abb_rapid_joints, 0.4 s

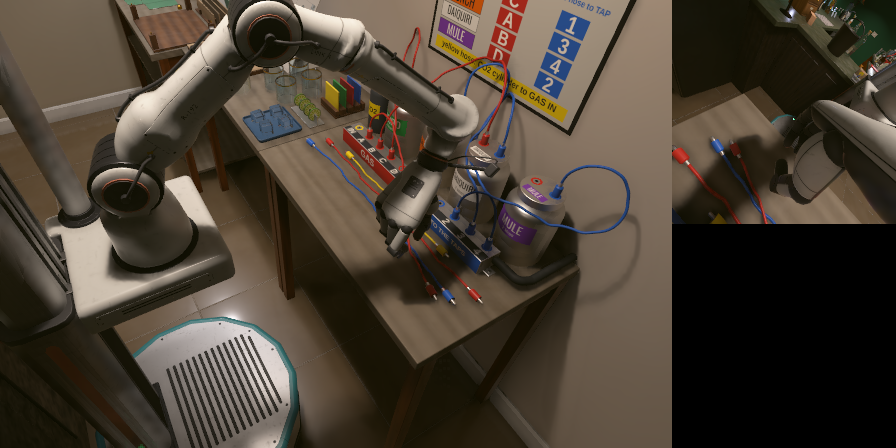R joints 16 41 85 -45 96 125, 558 -219 115, 10 3 -99, -95 -28 -10, 13, tips 25 43 155, 25 91 157, 9 62 105, -14 57 94, -31 56 84. Torso joints 595. Base. Camera 69 -696 866, 36 59 -72, 87 -50 2
MoveAbsJ [15.8,41.4,85.5,-45.5,96.3,125.4], vmax, fine, tool0;
g_MoveTo 12.6;
Set_thumb [24.5,42.6,154.6];
Set_index [24.6,91.2,156.7];
Set_middle [8.8,61.8,105.1];
Set_ring [-14.2,57.0,93.7];
Set_little [-30.8,55.9,84.2];
Set_torso [595.0];
Set_base [0.0,0.0,0.0];

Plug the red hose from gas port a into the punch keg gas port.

MoveAbsJ [15.7,61.5,63.2,-53.9,111.6,144.4], vmax, fine, tool0;
Set_thumb [24.1,42.9,154.2];
Set_index [24.5,90.9,156.6];
Set_middle [8.9,61.9,104.7];
Set_ring [-14.3,57.0,94.0];
Set_little [-30.5,55.9,84.2];
